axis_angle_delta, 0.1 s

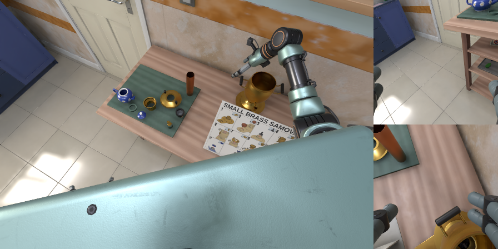R 593 -386 272, 38 24 -90, 56 -83 1, 86, tips 0 -56 146, 12 47 147, -12 48 147. L 251 373 103, 88 21 -42, 8 -95 -30, 126, tips 0 75 145, 12 -74 147, -12 -74 147. Base. Camera 110 -14 867, 40 -9 -91, -22 -98 0

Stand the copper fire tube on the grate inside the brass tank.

right position: 1.8 4.6 -0.2; rotation: 0.57 -0.82 0.06 3.7; gripper: 6.9; thumb: 0.0 0.9 0.0; index: 0.0 -0.8 0.0; middle: 0.0 -0.8 0.0
left position: 0.0 0.0 0.0
base: 0.0 0.0 0.0
